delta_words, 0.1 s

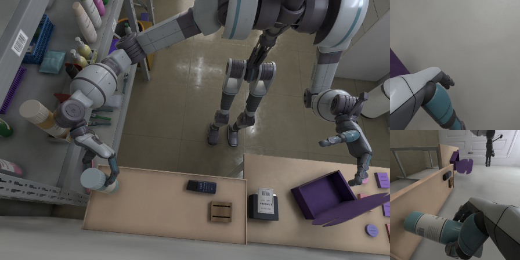R -307 859 137, -13 50 -86, 99 0 -15, 56, tips 23 20 153, 30 96 155, 6 95 154. L 493 665 166, -81 -15 -57, -58 -4 82, 119, tips 21 13 152, 30 -130 154, 6 -130 154. Base. Camera 1045, 5 93 36, 100 -6 0

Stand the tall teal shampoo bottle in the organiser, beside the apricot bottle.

R up 9 away 13 tipaway 0 close 15t501529494i499481497m500489498 L right 1t500500500 B500500500
